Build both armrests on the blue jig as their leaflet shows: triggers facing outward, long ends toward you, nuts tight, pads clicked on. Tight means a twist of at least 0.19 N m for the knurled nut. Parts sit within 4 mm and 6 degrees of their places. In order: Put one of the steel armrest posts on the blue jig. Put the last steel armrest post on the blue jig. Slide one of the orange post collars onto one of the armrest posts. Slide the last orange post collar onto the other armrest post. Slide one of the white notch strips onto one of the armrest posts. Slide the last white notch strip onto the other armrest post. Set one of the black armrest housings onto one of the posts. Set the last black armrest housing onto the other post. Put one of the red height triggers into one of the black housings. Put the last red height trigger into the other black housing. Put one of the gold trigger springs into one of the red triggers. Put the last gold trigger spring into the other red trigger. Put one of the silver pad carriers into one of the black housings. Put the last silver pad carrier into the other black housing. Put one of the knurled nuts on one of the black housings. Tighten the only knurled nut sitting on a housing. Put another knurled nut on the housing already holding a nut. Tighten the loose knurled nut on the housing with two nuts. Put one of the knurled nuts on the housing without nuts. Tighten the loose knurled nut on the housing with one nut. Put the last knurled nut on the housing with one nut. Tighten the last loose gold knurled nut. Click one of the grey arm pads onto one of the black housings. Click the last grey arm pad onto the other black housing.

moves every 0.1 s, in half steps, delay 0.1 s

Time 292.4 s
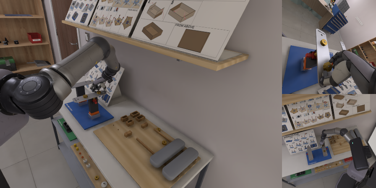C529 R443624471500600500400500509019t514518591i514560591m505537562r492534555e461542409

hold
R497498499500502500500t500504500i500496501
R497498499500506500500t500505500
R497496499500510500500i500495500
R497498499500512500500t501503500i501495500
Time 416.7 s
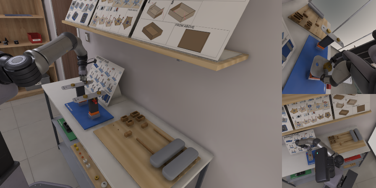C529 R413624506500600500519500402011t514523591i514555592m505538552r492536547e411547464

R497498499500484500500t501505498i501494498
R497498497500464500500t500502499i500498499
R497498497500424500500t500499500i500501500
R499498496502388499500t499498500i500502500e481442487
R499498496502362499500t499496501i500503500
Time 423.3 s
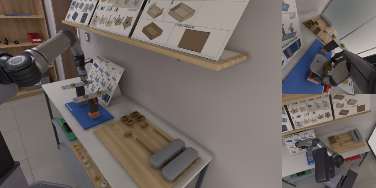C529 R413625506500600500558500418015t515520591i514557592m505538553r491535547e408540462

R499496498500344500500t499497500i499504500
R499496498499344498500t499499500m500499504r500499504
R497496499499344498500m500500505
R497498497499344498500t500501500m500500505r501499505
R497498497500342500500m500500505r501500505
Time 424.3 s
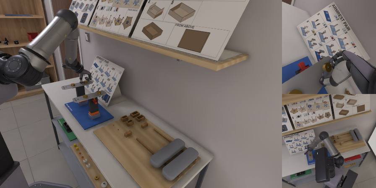C529 R413624507500600500538500592018t514518591i514561592m505537562r492534555e426521443

R499498496502344499500
R501500497501344497500
R501500497501344497500e538550506
R504500499501344497500
R504500499500344500500
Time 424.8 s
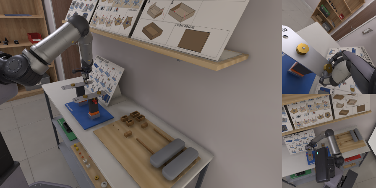C529 R412624507500600500437500578018t514518591i514561592m505537562r492534555e436529440

R504498499500352500500
R503498497498392501500
R501498496498438501500
R499498496
hold
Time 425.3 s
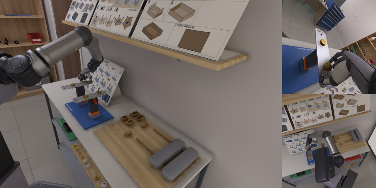C529 R413624507500600500401500511018t514518591i514561592m505537562r492534555e435538447

hold
hold
R497498499500502500500t500504500i500495500
R497498499500506500500t501505500i501495500
R497498499500510500500i501495500
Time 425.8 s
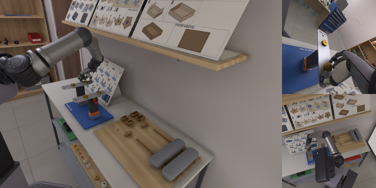C529 R413624507500600500400500509014t514521591i514557592m505537562r492534555e435538447

R497498499500512500500i501495500
R497498499500516500500t499499499i500498499e499488496
R499498498500526500500t500502498i501496498m500500499r500500499
R499498498500564500500t500506497i501493496m500500497r500500497
R500498500500604500500
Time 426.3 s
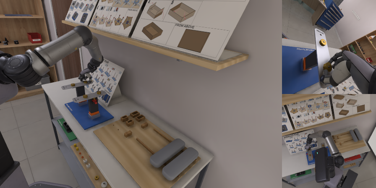C529 R413625507500600500405500532011t514522590i515555591m505537560r492534553e435535445

R499498498500634500500t501508497i501492497m500500497
R499496496500648500500m500500497r500500498
R501498496500654500500r500500498
R501498496500658500500m500500497r500500498
R503498495500658500500e447462513
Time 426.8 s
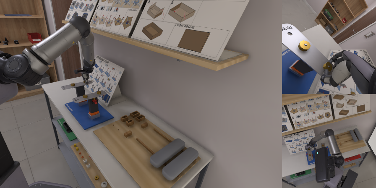C529 R413624507499600500467500594011t514523590i515555592m505537557r492534551e434525439

R502498493499658498500m500500498r500500498
R502498493499658498500m500500498e413480548
R500500494499658498500
R498498494499656498500m500501498r500501498
R496498495499656498500
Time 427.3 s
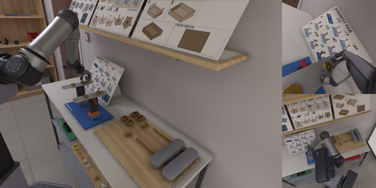C529 R414624507499600501568500574011t514522591i515555592m505537554r492534548e418521447

R492498494497656499500
R490498495498658501500
R488498496498658501500r500501500
R489500497499658503500
R489500499501656502500
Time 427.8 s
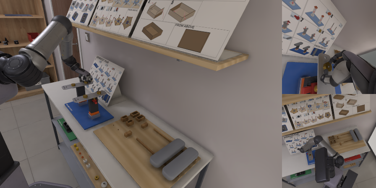C529 R414624506501600500597500475011t514522591i515555592m505538553r492536547e409531458

R490500501501656502500
R492500501501656502500
R492500501499648503500
R494498500498608501500
R496500499498562501500
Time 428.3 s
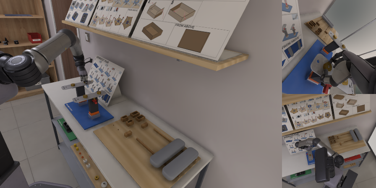C529 R413624506500600500526500403011t514522591i515555592m505538553r492536547e410546464

hold
hold
hold
hold
R497500499502486499500t501506498i501494498
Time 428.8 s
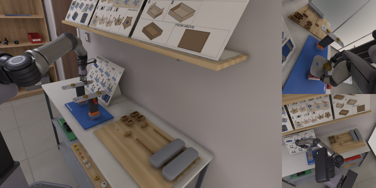C529 R412624506500600500520500402011t515522591i515555592m505538553r492536547e411548464

R497500499502464499500t500502499i500498499
R497498497502426499500t500499500i500501500e483460493
R499498496500388500500t499498500i500502500
R499498496499362498500t499496501i500503500
R501496497499350498500t499495501i500504500
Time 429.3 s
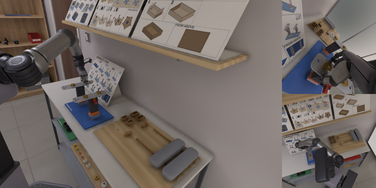C529 R413625506500600501573500432016t515519591i514558592m505538553r492536547e408540462

R499496498499344498500t499497500
R499496498499344498500t499499499m500499504r500499504e509422457
R497496499500344500500i499501500m500500505r500498505
R497498497500344500500m500500505r500498505
R495498497500342500500m500500505r500499504
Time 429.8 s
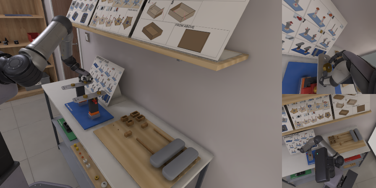C529 R414624507500600501598500521019t514517591i514561592m505538557r492534552e411526454

R494498496499342498500m500499504r500500503
R494498496499342498500m500499504
R494500496498344501500
R494500496498344501500r500500501
R497500497500344500500
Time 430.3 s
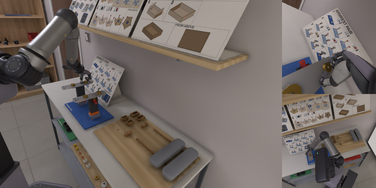C529 R413624507499600500528500596019t514517590i514561592m505536562r492534555e424521443

R499500498502344499500
R501500497501344497500
R504500499501344497500e546556504
R504500499501344497500
R502500499500344500500
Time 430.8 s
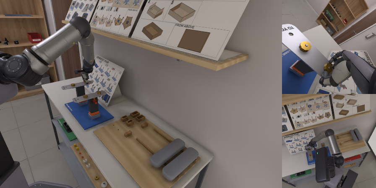C529 R412625507500600500422500562019t514517590i514561592m505536562r492534555e437529440

R501498497500352500500
R501498497498392501500
R501498496498438501500
hold
R499498496
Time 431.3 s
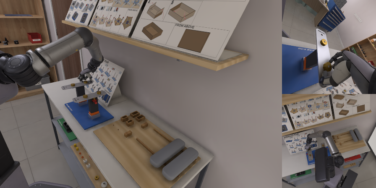C529 R413625507500600500400500510019t514517590i514561592m505536562r492534555e436539447

hold
hold
R498498501500502500500t501504500i501495500
R498498501500506500500t501505500
R497498499500510500500i501495500
R497498499500512500500t500503500i500495500
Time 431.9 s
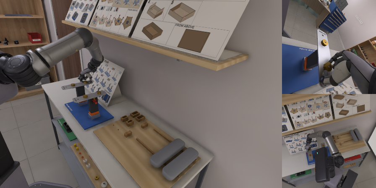C529 R413625507500600500401500510013t514521591i514557592m505536562r492534555e436539447

R497498499500516500500t500498500i500499499
R497498499500526500500t500501499i501496498m500500499r500500499
R499498498502564499500t500505498i501494497m500500497r500500497
R499498498500604500500t500507497i501493497e511450456
R499496498500634500500m500500497
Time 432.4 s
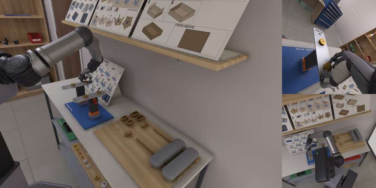C529 R413625507500600500408500540011t514522590i515554591m505536560r492534553e437535443

R499498496500648500500t501508497i501492497m500500497r500500498
R501498496500654500500r500500498
R501498496500656500500m500500497r500500498
R503498495500658500500e437456519
R502498493500658500500t502507497i502491496m500500497r500500498
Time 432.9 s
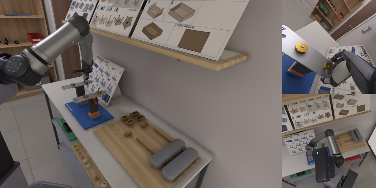C529 R412624507499600500477500597011t513523590i514555592m505537556r492534551e431523440

R502498493499658498500
R500500494499658498500e393488558
R498500494499658498500m500501499r500501498
R496498493499658498500
R494498494497658499500
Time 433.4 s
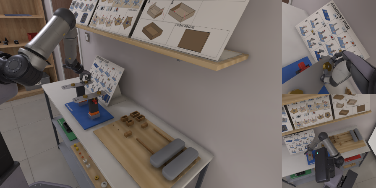C529 R414625507500600501582500557011t514522591i515554592m505537553r492535548e413521450

R490498495498656501500
R488500496499656503500m500500499r500501499
R487500498499656503500
R489500499499658503500
R489500499499658503500
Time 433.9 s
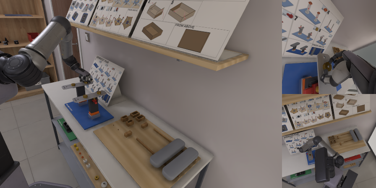C529 R413625506500600501594500465011t514522591i515554592m505537553r492536547e407533460

R490500501501658502500
R492500503501648502500
R494500502501608502500
R496498499498562501500
hold
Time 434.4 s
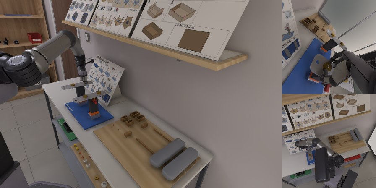C529 R413625506500600500523500403011t515522591i515554592m505537552r492536547e410547464

hold
hold
hold
R497500499502484499500t501506497i500494498
R497500499502464499500t500502499i500498499
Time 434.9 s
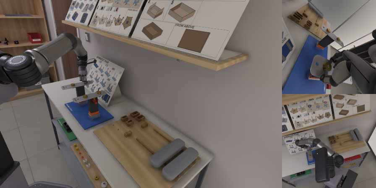C529 R412625506500600500521500402011t515522591i515554592m505537552r492536547e410547464

R497498499502428499500t500499500i500501500
R497498499502394499500t499497500i500502500
R499498498500370500500t499496500i500503500
R499498498500358500500t499496500i500503500
R499496498499356498500i500504500m500500501r500500501e499426466
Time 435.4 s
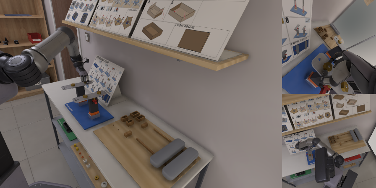C529 R413625507500600501578501437017t514518591i515558592m505537552r492536547e408538461

R499496498499354498500t500499500m500499505r500499504
R499496496499354498500i499501500r500498506
R499498496499354498500m500500505
R497498497500354500500m500500505r500499505e530442450
R497498497500354500500m500500505
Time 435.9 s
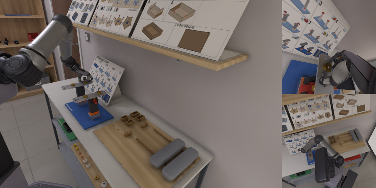C529 R414625507500600501595499531019t514517591i514560592m505537559r492534553e412525453

R495498497500354500500
R494500496500360500500
R494500496500398500500e563496460
R496500495500440500500
hold
